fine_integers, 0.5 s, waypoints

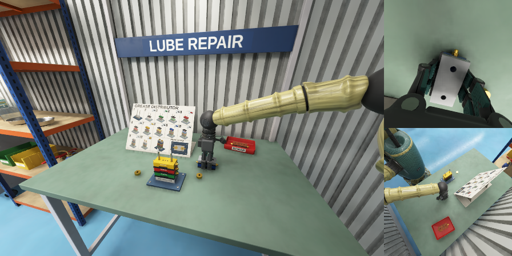R 687 -96 20, 0 0 -100, -96 26 0, 52. Base. Camera 143 -3 434, 93 -2 -38, -3 -100 0
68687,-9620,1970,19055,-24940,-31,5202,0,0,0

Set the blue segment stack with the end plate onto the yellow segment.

68490,-9096,8417,19061,-24939,-14,4227,-4,4,2
